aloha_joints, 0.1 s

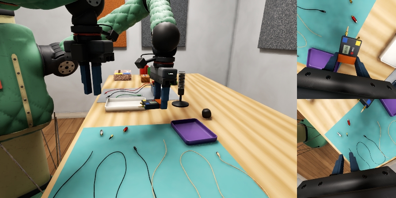R joints 116 17 -97 110 114 -83 154, 589 133 164, -1 0 -100, 90 43 -1, 18. L joints -29 128 26 121 118 -65 108, 629 351 86, -3 -5 -100, -91 42 1, 49. Torso joints 449. Camera 1012 -82 285, -68 67 -31, 70 71 0
[-0.510, 2.240, 0.451, 2.112, 2.066, -1.142, 1.880, 0.45, 2.027, 0.299, -1.693, 1.920, 1.988, -1.444, 2.690, 0.16, 0.449]

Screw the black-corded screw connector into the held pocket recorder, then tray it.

[-0.464, 2.169, 0.441, 2.034, 2.235, -1.232, 1.928, 0.36, 1.992, 0.233, -1.733, 1.913, 1.937, -1.378, 2.744, 0.16, 0.449]
